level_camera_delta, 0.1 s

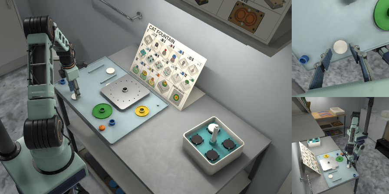R -384 1157 1159, 0 100 0, 57 0 -82, 59. Base. Camera 1205, -1 72 69, 100 1 0

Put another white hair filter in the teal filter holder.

R500514500 B500500500
